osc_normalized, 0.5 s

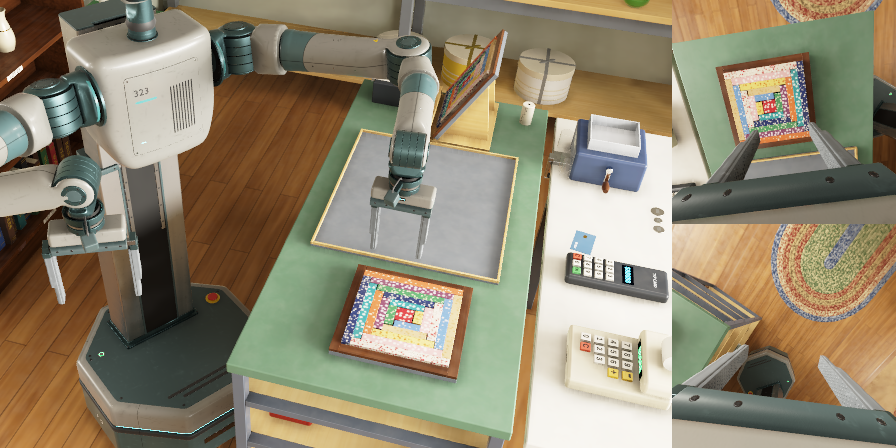R 491 -362 271, -1 0 -100, -47 -88 0, 128. L 679 236 198, 0 0 -100, -81 -58 0, 89. Base. Camera 1557 -725 1341, -57 51 -64, 64 77 4

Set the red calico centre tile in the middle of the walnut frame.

done
